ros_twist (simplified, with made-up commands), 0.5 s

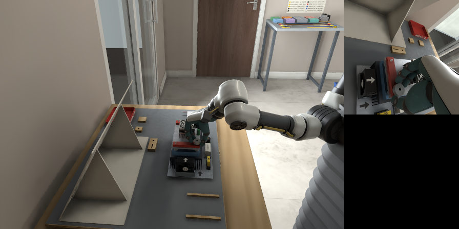R 505 -252 953, 0 0 -100, 62 -78 0, 24, tips 15 27 125, 24 66 125, 6 66 125, -10 40 66, -22 39 60. Base. Camera 703 396 1466, -15 -84 -52, -98 19 -2

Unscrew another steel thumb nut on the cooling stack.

twist: {linear: {x: 0.001, y: 0.000, z: -0.002}, angular: {x: 0.00, y: 0.00, z: 0.66}}
gripper: {position: 0.002}
thumb: {thumb_x: 0.001, thumb_y: 0.020, thumb_z: -0.005}
index: {index_x: -0.002, index_y: -0.009, index_z: -0.003}
middle: {middle_x: 0.000, middle_y: -0.011, middle_z: -0.004}
ring: {ring_x: 0.000, ring_y: 0.000, ring_z: -0.004}
little: {little_x: 0.002, little_y: 0.000, little_z: -0.004}
cmd_vel: {linear: {x: 0.000, y: 0.000}, angular: {z: 0.000}}
